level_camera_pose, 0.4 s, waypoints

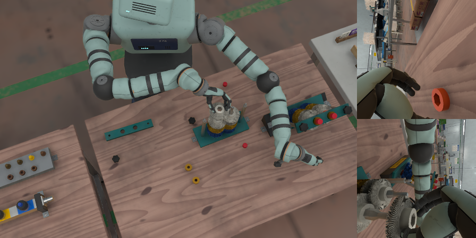R 136 1283 582, 20 81 -55, 96 -6 27, 31, tips 13 21 105, 18 63 106, 3 66 105. L 523 1483 457, 35 81 47, -85 6 53, 51, tips 13 -8 105, 18 -72 105, 3 -71 105. Base. Camera 1525, -1 92 39, 100 1 0
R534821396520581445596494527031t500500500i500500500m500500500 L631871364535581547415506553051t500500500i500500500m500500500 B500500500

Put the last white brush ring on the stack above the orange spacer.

R534823396518581444597494524016t502515496i499483496 L631874364535581547415506553051t500499500m500499500
